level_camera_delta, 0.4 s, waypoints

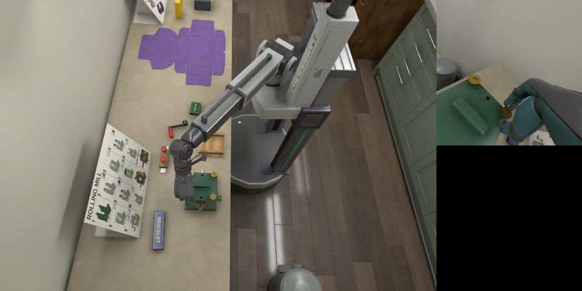R -46 1190 394, 1 100 0, 12 0 -99, 25, tips 15 28 122, 23 68 123, 6 67 123, -8 32 78, -18 32 70. Base. Camera 1370, 6 88 47, 100 -6 0

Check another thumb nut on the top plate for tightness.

R500500500500500500492t501505499i500495500m500496499r500499499l500500501 B500500500
